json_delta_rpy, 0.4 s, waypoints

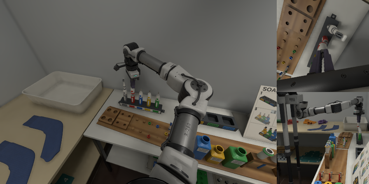R 810 160 989, 1 0 -100, 85 52 0, 7. Base. Camera 253 16 1427, 75 15 -65, 19 -98 0

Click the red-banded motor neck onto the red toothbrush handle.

{"arm": {"position": {"x": 9.6, "y": 3.4, "z": -8.3}, "rotation": {"roll": -0.1, "pitch": -0.4, "yaw": 0.0}, "grip": 0.00}, "base": {"forward": -0.2, "left": 0.0, "turn_left": 0.0}}
